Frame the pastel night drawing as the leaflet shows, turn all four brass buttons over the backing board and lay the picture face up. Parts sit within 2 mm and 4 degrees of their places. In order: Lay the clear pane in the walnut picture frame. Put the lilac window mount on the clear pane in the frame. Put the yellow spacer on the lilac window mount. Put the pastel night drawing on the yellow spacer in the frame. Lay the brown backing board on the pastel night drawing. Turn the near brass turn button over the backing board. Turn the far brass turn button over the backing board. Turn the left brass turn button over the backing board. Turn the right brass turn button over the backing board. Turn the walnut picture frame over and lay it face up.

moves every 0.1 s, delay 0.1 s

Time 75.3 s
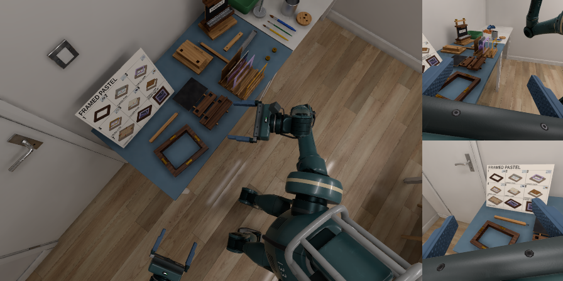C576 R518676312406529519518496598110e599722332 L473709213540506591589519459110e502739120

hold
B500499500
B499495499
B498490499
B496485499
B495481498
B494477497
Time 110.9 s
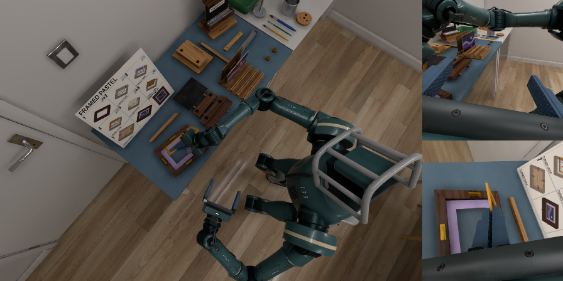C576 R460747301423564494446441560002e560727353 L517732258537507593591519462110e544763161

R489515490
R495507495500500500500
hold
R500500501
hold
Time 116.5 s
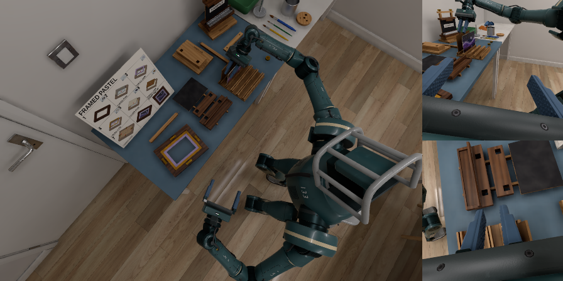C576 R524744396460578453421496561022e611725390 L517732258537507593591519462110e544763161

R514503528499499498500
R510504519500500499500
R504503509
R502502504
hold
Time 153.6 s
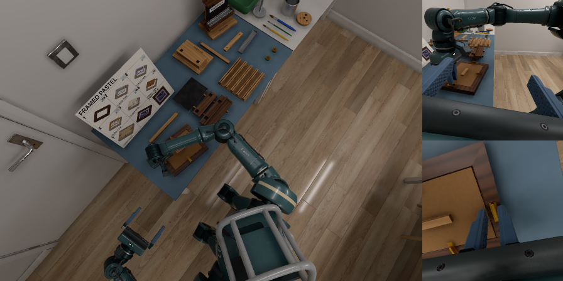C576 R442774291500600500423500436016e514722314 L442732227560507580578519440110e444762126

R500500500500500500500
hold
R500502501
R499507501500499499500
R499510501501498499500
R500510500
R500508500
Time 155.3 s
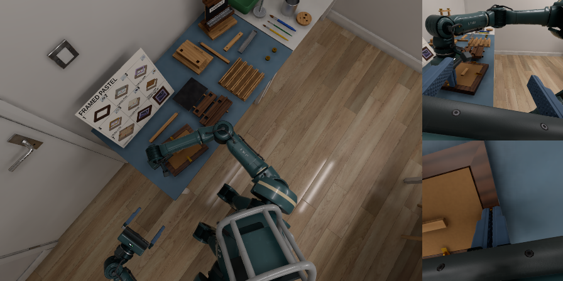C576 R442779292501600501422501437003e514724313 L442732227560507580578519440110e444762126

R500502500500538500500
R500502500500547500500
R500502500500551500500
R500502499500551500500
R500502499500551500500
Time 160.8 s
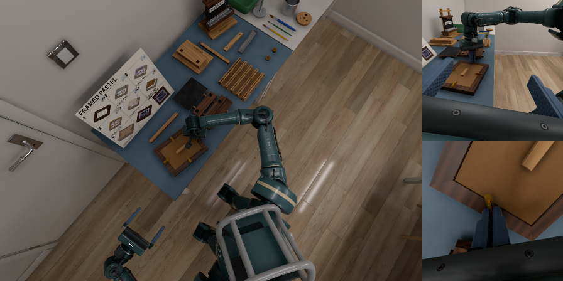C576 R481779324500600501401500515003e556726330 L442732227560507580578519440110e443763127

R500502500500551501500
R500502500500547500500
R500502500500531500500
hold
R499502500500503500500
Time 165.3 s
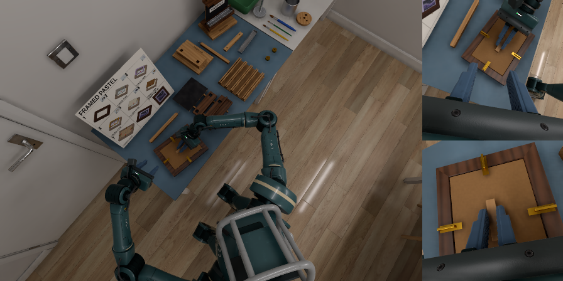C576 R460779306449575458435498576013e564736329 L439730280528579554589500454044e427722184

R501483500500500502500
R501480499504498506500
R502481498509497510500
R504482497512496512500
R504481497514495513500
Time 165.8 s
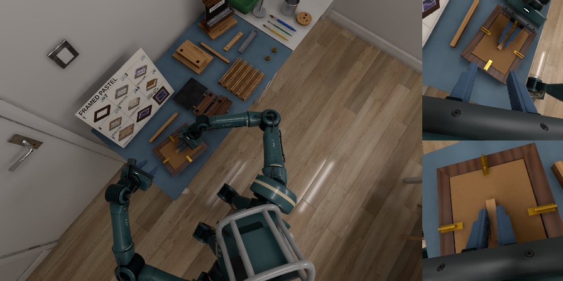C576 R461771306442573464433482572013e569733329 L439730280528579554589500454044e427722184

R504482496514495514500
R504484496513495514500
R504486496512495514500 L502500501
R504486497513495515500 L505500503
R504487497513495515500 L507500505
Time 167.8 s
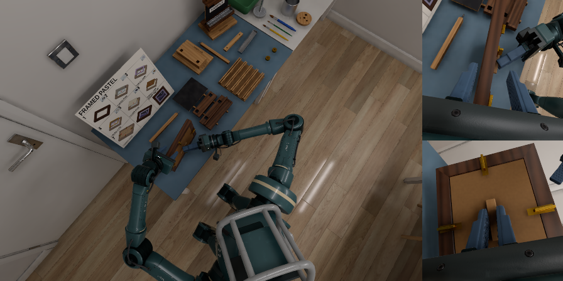C576 R467756303403504476496400503013e593733323 L459730295528579554589500454044e434719198

R501498500502499504500 L503499501
hold
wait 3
L500500500
R499498500
hold
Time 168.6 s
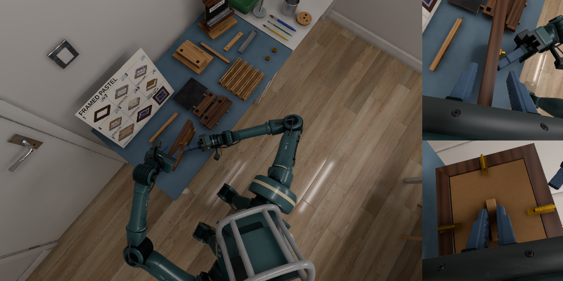C576 R467756303403500475500400500013e593734323 L460729296528579554589500454044e435718199

hold
hold
L500505501500499500500
L500511502
L499516502
L499517501499499500500
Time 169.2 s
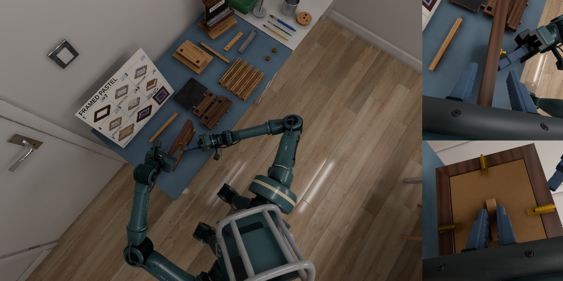C576 R467756303403500475500400500013e592734323 L460732296528579555589500454044e435720199

L500516500
L500512500
L500507499
hold
hold
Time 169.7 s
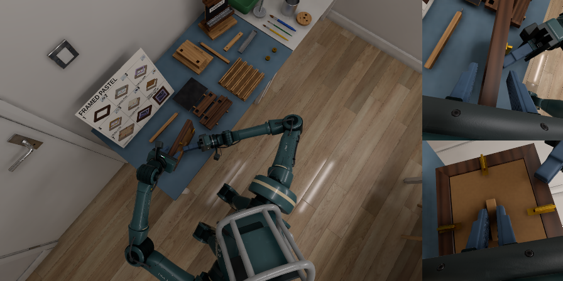C576 R467756303403500475500400500013e592734323 L460739297528579554589500455044e434723198

L500500500500500500460
L500500500500500500460
L500499500500500500461
hold
hold
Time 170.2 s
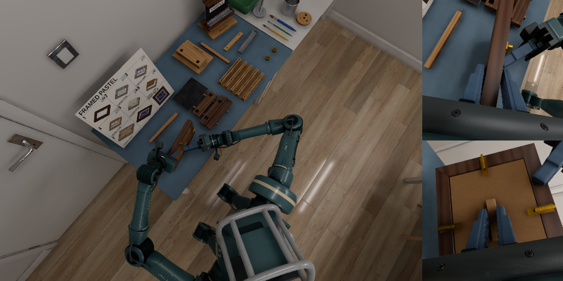C576 R467756303403500475500400500013e592734323 L460739297528579554589499455023e434723198

L500500500
L500500500501500500500
hold
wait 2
R500499500500500501521
hold
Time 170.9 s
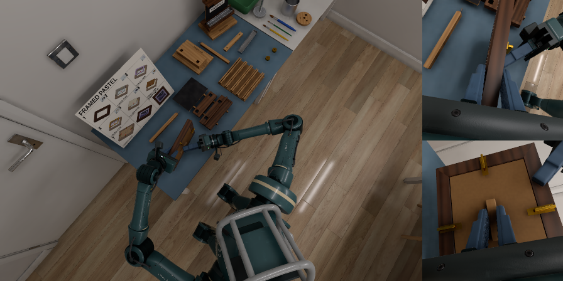C576 R467756303403500475500400500013e592735323 L460739297528579554589499455023e434724198

hold
hold
hold
hold
R505500501
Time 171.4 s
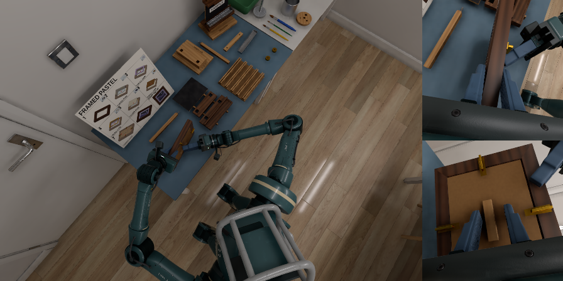C576 R467756303403499475501400500034e592735323 L460739297527580554589500455023e434723198

R513500503
R524500507
R534499514
R539497523 L500499499502501501500
R539495532500499499500 L500501499503502503500
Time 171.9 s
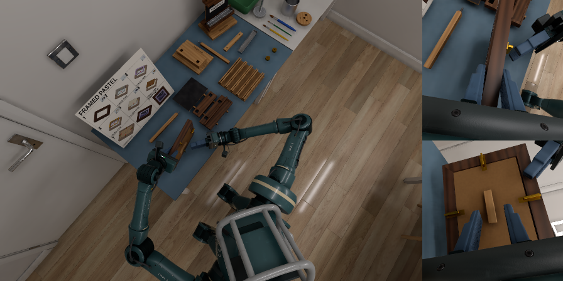C576 R478755307403499475501400500034e599727322 L460739297527580554589500455023e434723198

R538494538 L499503499505504505500
R538493541e516476488 L499506500508505508500
R536493539 L499508499510507511500
R532494535 L499509498511508512500
R526496529 L498508498512508513500
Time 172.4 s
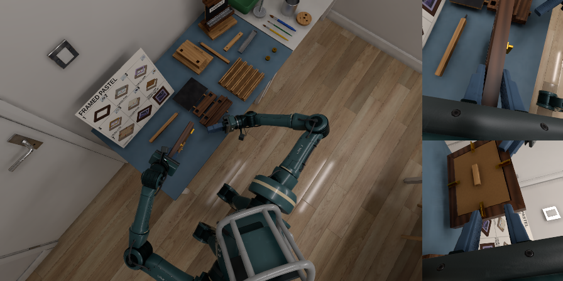C576 R498752327403500475500400500034e609712315 L459743296521576561584519448023e432726195

R518496521 L498509498512508513500
R511497512 L499509499512508513500
L499509499511508513500
R501500501 L499509498511508513500
L500508498512509514500
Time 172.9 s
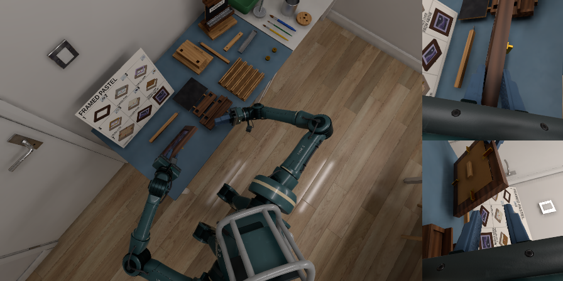C576 R505751335403500474500400500034e610709314 L458748296512567573567549445023e430732188

L500508498512508513500
L500507499512508513500
L500509498510507511500
L500512498507505507500
L499513499504502504500
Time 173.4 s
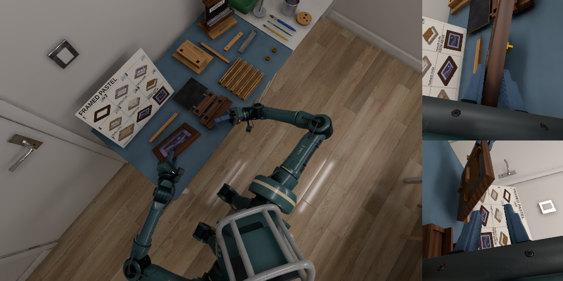C576 R505751335403500475500400500034e610709314 L458754295509555583546572448023e428739181

L500511500
L500506500
hold
hold
hold
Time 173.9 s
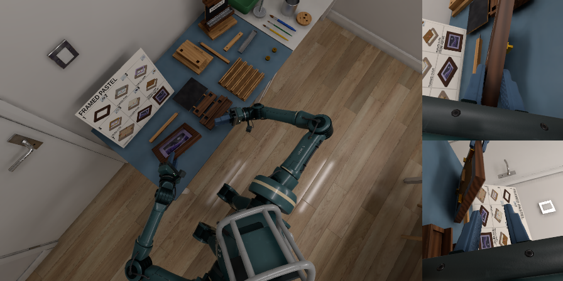C576 R505751335403500475500400500034e610709314 L458757295508553585544574450023e429742179

hold
hold
hold
R500501501
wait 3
L500501501500501500540
L500501501500501500540
L500501501499500499540
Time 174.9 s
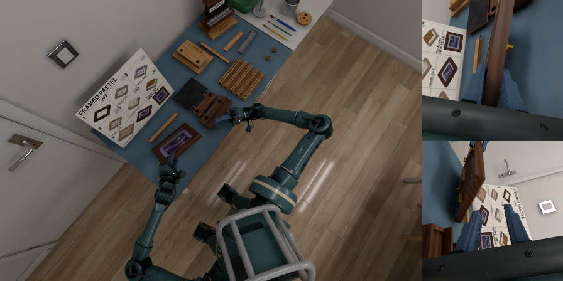C576 R505751335403500475500400500034e610709314 L458758295509552585543575449027e429742179

L500499500500500499534
L500498500
L500499500
hold
hold
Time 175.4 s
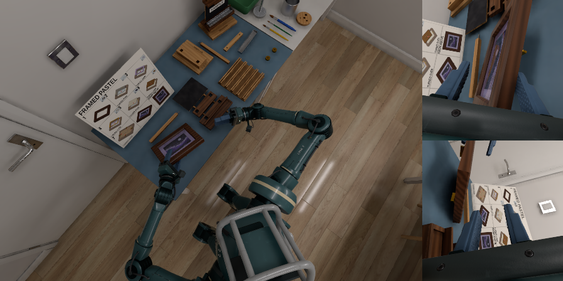C576 R505751335403500475500400500034e610709314 L458758295509553584544574449066e429743179

L502502498
L504508495
L507516492
L509523490
L509527490
L508529491
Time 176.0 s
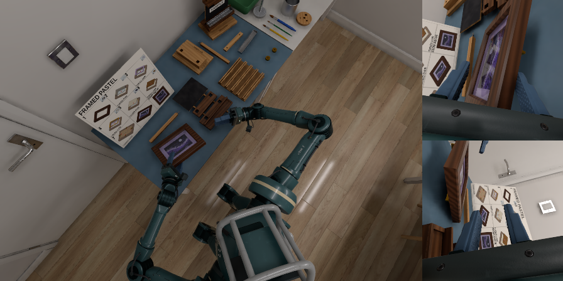C576 R505751335403500475500400500034e610709314 L460764292509553585544574449066e430747176

L507528492
L506527493
L505521493
L506511492
L507502492
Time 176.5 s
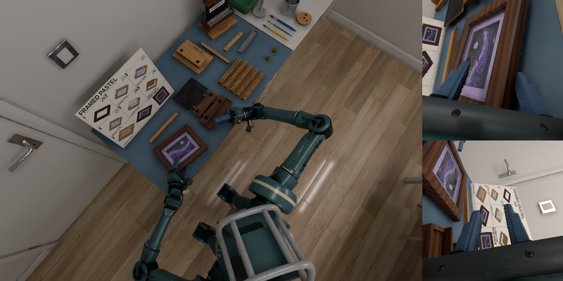C576 R505751335403500475500400500034e610709314 L464778288509553584544574449066e433756171

L507500492
L505501494
hold
hold
L500500500
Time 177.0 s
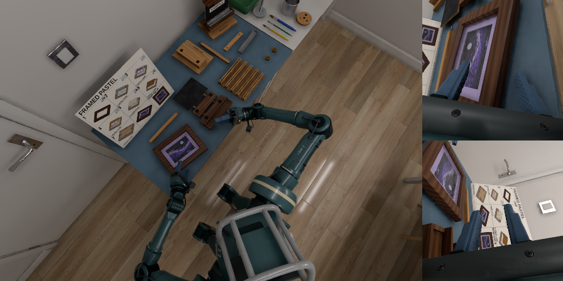C576 R505751335403500475500400500034e610709314 L467779285509553585544574449066e433758169

hold
L502497497
L505493493
L506485489
L502477486
L498468483500500500524
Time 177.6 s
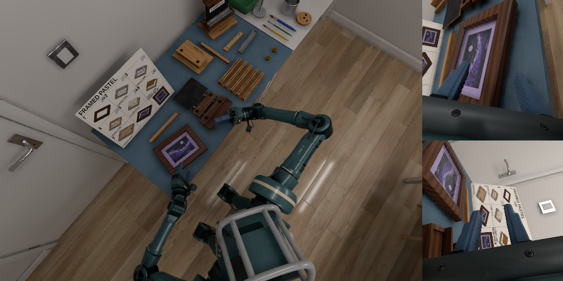C576 R505751335403500475500400500034e610709314 L468774281509553585544574449066e433757168

L496461481
L495461481e488474490
L495465484e489475490
L496472488
L498480491
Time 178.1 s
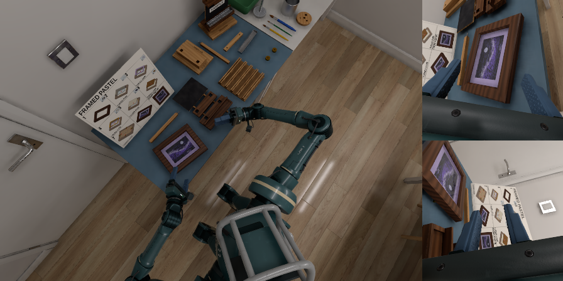C576 R505751335403500475500400500034e610709314 L466756272509552585544574449090e427746162

L498489495
L499495498
hold
hold
hold
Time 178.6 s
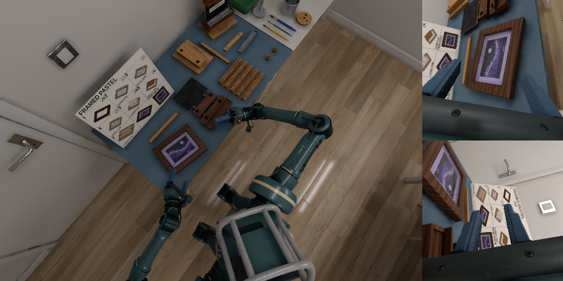C576 R505751335403500475500400500034e610709314 L466751270509552585544574449090e426743161

hold
hold
hold
hold
hold
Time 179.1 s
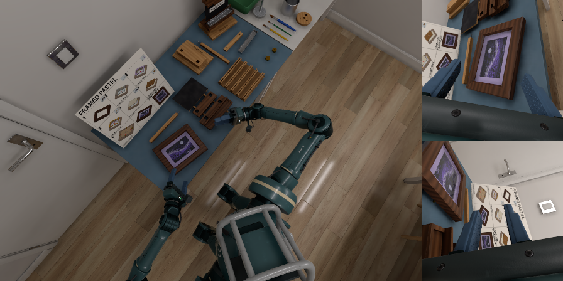C576 R505751335403500475500400500034e610709314 L466751270509552585544574449090e426743161

done
